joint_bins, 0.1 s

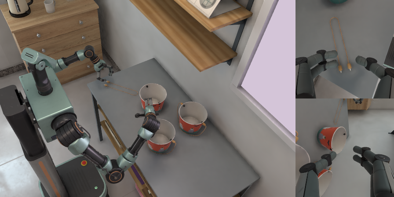R joints 22 29 114 77 -81 -43, 554 -164 281, 44 77 -47, 7 49 87, 38, tips 0 -28 146, 12 27 146, -12 27 146. L joints 6 44 110 67 -83 35, 503 302 108, 34 -44 -83, -91 -36 -18, 37, tips 0 32 131, 12 -22 131, -12 -23 130. Torso joints 696. Base. Camera -13 -1003 1576, 35 53 -77, 86 -51 4

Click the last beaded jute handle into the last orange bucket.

122 140 137 134 137 106 78 128 128 128 128 128 128 128 128 128 123 129 127 127 131 119 56 128 127 128 128 128 128 128 128 128 128 128 128 128
